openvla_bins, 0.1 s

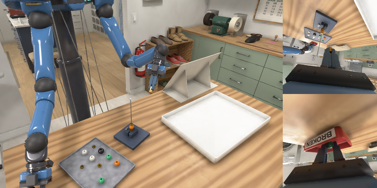R -380 406 686, 10 98 -19, 99 -8 12, 23. L 53 -33 991, -26 93 -24, 94 18 -30, 5. Base. Camera 730, 0 -85 -52

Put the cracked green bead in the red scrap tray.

128 128 128 128 128 128 104 128 128 128 128 128 128 0 128 128 128
